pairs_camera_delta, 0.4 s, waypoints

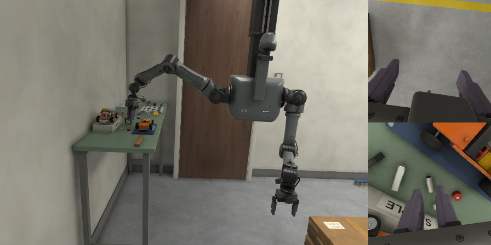R -369 -31 1698, -13 98 15, 74 20 -64, 22. L 514 467 1274, -5 97 25, -100 -6 3, 94. Base. Camera 1325, 5 -97 -25

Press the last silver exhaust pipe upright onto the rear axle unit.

R: position x=-3 y=+15 z=+2 rotation rx=+0.1 ry=+0.0 rz=+0.0 | L: position x=+0 y=+0 z=+0
